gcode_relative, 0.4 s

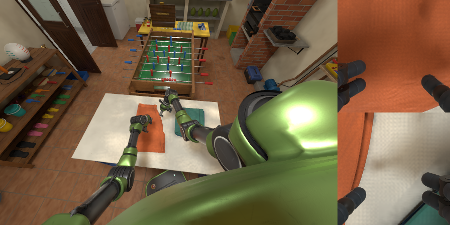R 608 -254 94, 4 -6 -100, 24 -97 7, 64, tips 0 -41 145, 12 40 146, -12 40 146. L 559 -65 70, -3 0 -100, 65 -76 -2, 64, tips 0 41 145, 12 -40 146, -12 -40 147. Base. Head -26 57. Camera 113 -47 968, 48 -23 -85, -44 -90 0

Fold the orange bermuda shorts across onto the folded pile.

T1 G91 G1 X-19.7 Y28.5 Z-14.3 A-0.2 B0.7 C12.5 S64.1
T2 G91 G1 X29.4 Y41.0 Z-9.1 A0.4 B-0.7 C8.7 S64.1
